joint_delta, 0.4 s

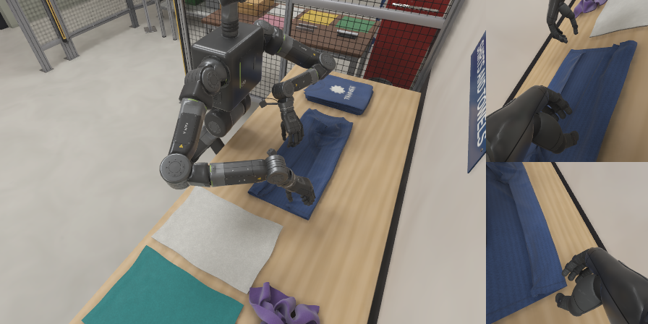R joints 28 63 -38 110 70 -55 -9, 427 -275 892, -1 0 -100, 75 66 -1, 31, tips 15 24 124, 21 70 126, 4 70 125, -13 70 122, -28 73 109. L joints 63 27 -96 135 25 -82 71, 274 -10 896, -1 2 -100, -80 60 2, 31, tips 15 -24 125, 21 -70 126, 4 -70 126, -13 -70 122, -28 -73 109. Torso joints 344. Base. Camera 573 -943 1761, -34 61 -72, 87 48 0

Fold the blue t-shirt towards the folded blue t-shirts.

R546467489424612457299501t500500500i500500500m500500500r500500500l500500500 L527412488430547582407499t500500500i500500500m500499500r500500500l500500500 B500500500
